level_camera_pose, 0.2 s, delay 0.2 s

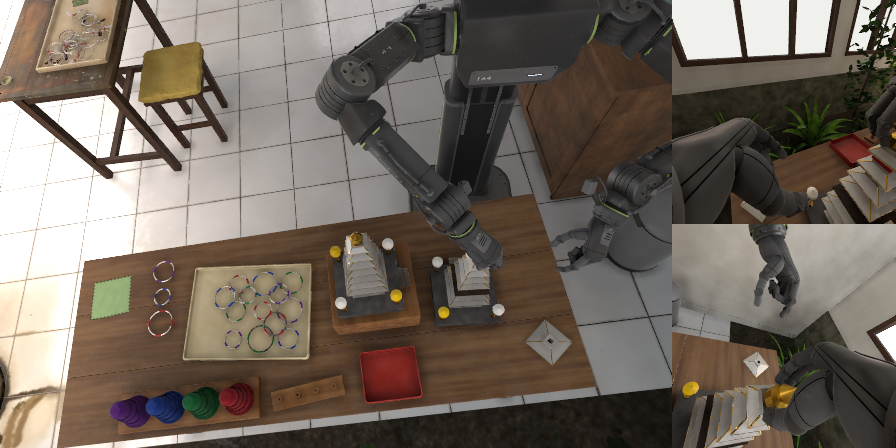R 188 949 337, -2 100 1, 84 2 -54, 28, tips 14 19 105, 20 60 105, 5 59 105, -8 34 48, -18 35 43. L 351 957 332, -64 77 -2, -3 0 100, 29, tips 12 -11 105, 12 -67 106, 6 -37 62, -8 -34 55, -18 -33 50. Base. Camera 2073, -12 90 41, 99 14 0
R547737334498600501584502446028t500500500i500500500m500500500r500500500l500500500 L588739333436577498497500600029t500500500i500500500m500500500r500500500l500500500 B500500500

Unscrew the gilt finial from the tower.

R547737335499600501531501405030t499499500m500501500r500500504l501498505 L588739333436577499497500600029m500500499l500500499
